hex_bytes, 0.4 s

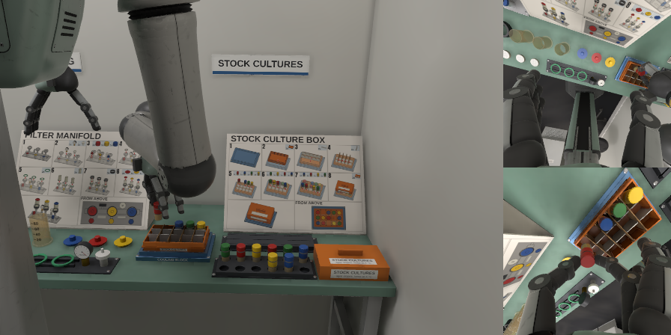R -249 405 914, 0 100 0, 70 0 -72, 17, tips 0 -18 145, 23 78 145, 0 17 147, -23 79 145. L -464 196 901, 0 100 0, 98 0 19, 126, tips 0 76 145, 23 -74 147, 0 -74 147, -23 -74 147. Base. Camera 529, 0 32 95, 100 -1 0

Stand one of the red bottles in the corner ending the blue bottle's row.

7ED7E089E802810802F9D8007C581A8008567D280084182780085E7D37FB8017FE800800800000800800800800800800800800800800800800800800800
